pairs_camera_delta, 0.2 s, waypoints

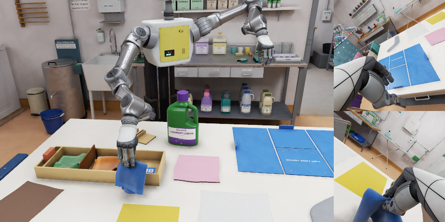R -137 200 1051, 1 97 26, -15 25 -96, 3, tips 16 35 135, 24 54 136, 6 55 136, -11 52 132. L 548 -282 1577, 3 92 39, -23 -38 90, 30, tips 15 -28 134, 24 -73 136, 6 -74 135, -11 -74 131. Base. Camera 746, -4 -92 -40

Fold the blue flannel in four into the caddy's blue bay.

R: position x=+8 y=+17 z=+64 rotation rx=-4.6 ry=+0.0 rz=+0.4 grip=-3 thumb thumb_x=+3 thumb_y=+27 thumb_z=-9 index index_x=-2 index_y=-14 index_z=-5 middle middle_x=+0 middle_y=-8 middle_z=-4 ring ring_x=+0 ring_y=+1 ring_z=+0 | L: position x=+0 y=+0 z=+0 grip=+1 thumb thumb_x=+0 thumb_y=+0 thumb_z=+0 middle middle_x=+0 middle_y=+0 middle_z=+0 ring ring_x=+0 ring_y=+0 ring_z=+1 | base forward=+0 left=+0 turn_left=+0.0
